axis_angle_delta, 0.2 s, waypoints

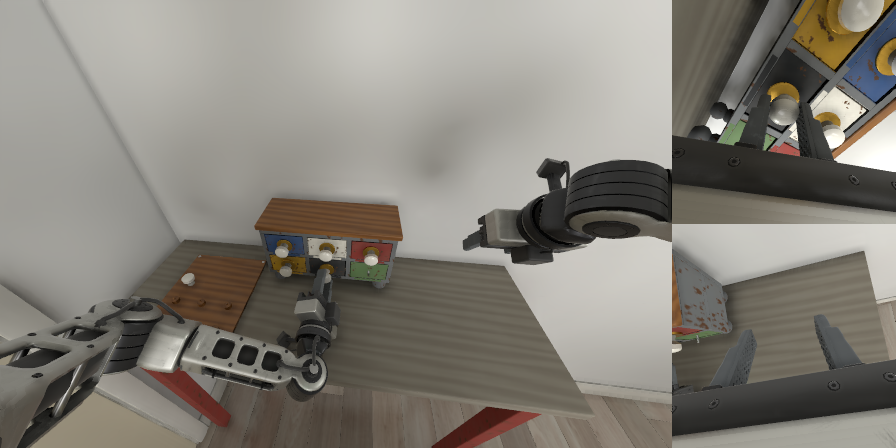R 472 -216 236, 56 2 -83, 5 -100 0, 62. L 470 97 78, 100 5 0, -2 36 93, 28. Base. Camera 125 14 527, 78 12 -62, 16 -99 0

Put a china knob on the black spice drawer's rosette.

left position: 0.5 0.0 0.0; gripper: 2.2
base: 0.0 0.0 0.0
